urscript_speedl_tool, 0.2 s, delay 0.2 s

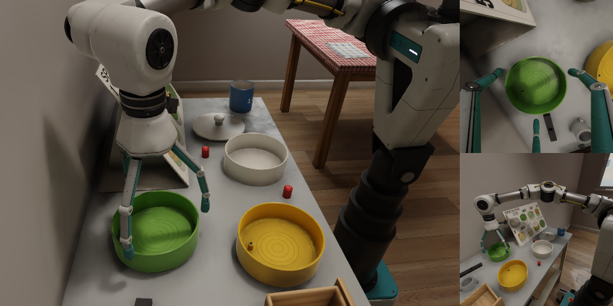R -103 417 393, 0 100 0, 69 0 -72, 159, tips 0 -87 201, 74 42 201, -74 43 201. Camera 1336, 4 58 81, 100 -6 0

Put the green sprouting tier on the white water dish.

speedl(in_tool([-0.002, 0.002, 0.031, 0.00, 0.00, 0.00]), a=5)
rq_move(13)
set_thumb([0.000, 0.000, 0.000])
set_index([0.000, 0.000, 0.000])
set_middle([0.000, 0.000, 0.000])
